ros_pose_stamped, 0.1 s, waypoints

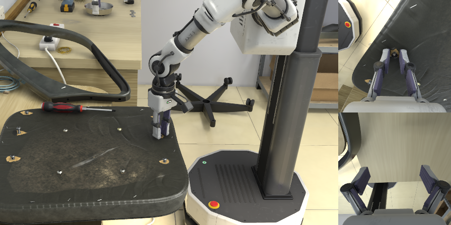R 679 -248 239, 0 0 -100, 0 -100 0, 96. L 437 466 92, 0 0 -100, 76 65 0, 20. Camera 516 1561 767, -8 -87 -49, -100 6 5
right_pose: {position: {x: 0.6794, y: -0.2475, z: 0.2394}, orientation: {x: 1.000, y: -0.001, z: -0.001, w: 0.001}}
right_gripper: {position: 0.0960}
left_pose: {position: {x: 0.4371, y: 0.4656, z: 0.0919}, orientation: {x: 0.419, y: 0.908, z: 0.000, w: 0.001}}
left_gripper: {position: 0.0198}

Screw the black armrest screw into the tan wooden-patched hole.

right_pose: {position: {x: 0.6797, y: -0.2477, z: 0.2392}, orientation: {x: 1.000, y: 0.000, z: 0.000, w: 0.001}}
left_pose: {position: {x: 0.4372, y: 0.4654, z: 0.0927}, orientation: {x: 0.396, y: 0.918, z: 0.004, w: 0.003}}
